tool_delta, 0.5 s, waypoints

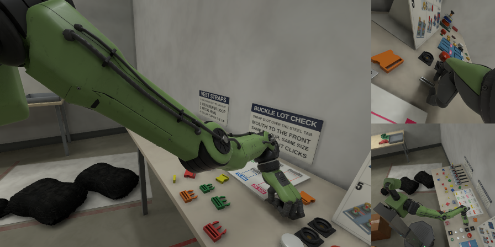R 301 436 441, 0 100 -1, 46 0 -89, 11, tips 17 29 107, 18 66 107, 6 44 74, -10 40 66. Base. Camera 439, 0 32 95, 100 -1 0

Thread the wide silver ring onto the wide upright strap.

R500500506501501499497t500504500i500496501m500500499r500500500 B500500500
